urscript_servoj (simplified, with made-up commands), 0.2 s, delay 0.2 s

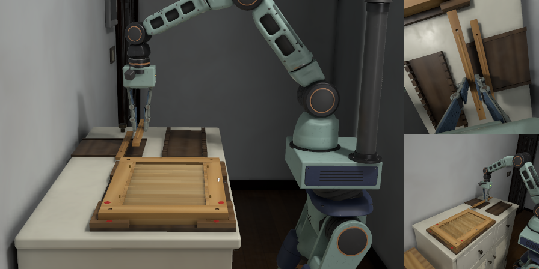R joints -2 30 -16 87 9 64 -107, 556 -94 67, 0 0 -100, 100 1 0, 20. Torso joints 409. Base. Camera 389 1626 480, -1 -97 -25, -100 1 1
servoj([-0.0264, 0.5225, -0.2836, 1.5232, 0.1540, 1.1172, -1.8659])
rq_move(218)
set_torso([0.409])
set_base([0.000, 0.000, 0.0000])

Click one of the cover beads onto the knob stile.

servoj([-0.1697, 0.3869, -0.2589, 1.6926, 0.1080, 1.0786, -1.6995])
rq_move(239)
